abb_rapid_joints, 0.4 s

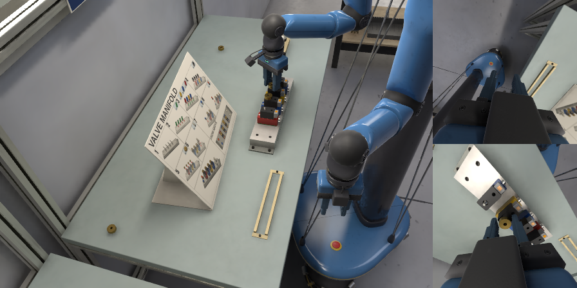R joints -16 -17 124 0 -107 165, 313 -147 113, 0 0 -100, -52 85 0, 32. L joints 41 -11 125 0 -113 34, 284 393 140, 0 0 -100, 97 -26 0, 36. Torso joints 831. Base. Camera 564 875 953, -2 -68 -73, -99 12 -9
T_ROB_R: MoveAbsJ [-16.3,-17.2,124.5,0.0,-107.1,164.7], vmax, fine, tool0;
T_ROB_R: g_MoveTo 31.5;
T_ROB_L: MoveAbsJ [41.0,-11.4,124.6,0.0,-113.4,34.2], vmax, fine, tool0;
T_ROB_L: g_MoveTo 35.9;
Set_torso [830.9];
Set_base [0.0,0.0,0.0];

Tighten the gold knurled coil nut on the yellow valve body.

T_ROB_R: MoveAbsJ [-16.3,-17.2,124.4,0.1,-107.1,146.2], vmax, fine, tool0;
T_ROB_R: g_MoveTo 39.8;
